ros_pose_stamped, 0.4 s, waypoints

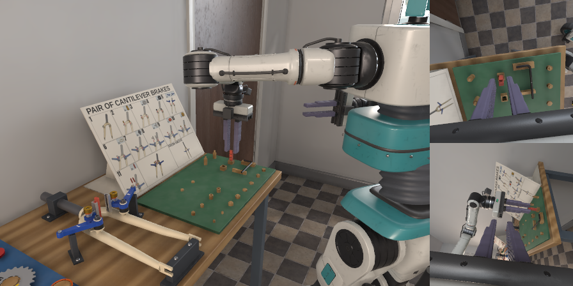R 390 51 198, 11 99 0, 0 0 -100, 22. L 426 328 68, 0 0 -100, -76 -65 0, 24. Base. Camera -550 754 513, 87 -32 -37, -34 -94 1
right_pose: {position: {x: 0.3899, y: 0.0505, z: 0.1975}, orientation: {x: -0.706, y: 0.039, z: -0.042, w: 0.706}}
right_gripper: {position: 0.0219}
left_pose: {position: {x: 0.4259, y: 0.3276, z: 0.0684}, orientation: {x: 0.907, y: -0.420, z: 0.000, w: 0.002}}
left_gripper: {position: 0.0245}
base: {forward: 0.0000, left: 0.0000, turn_left: 0.000}

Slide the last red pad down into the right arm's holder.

left_pose: {position: {x: 0.4258, y: 0.3276, z: 0.0685}, orientation: {x: 0.907, y: -0.420, z: 0.000, w: 0.002}}
left_gripper: {position: 0.0004}
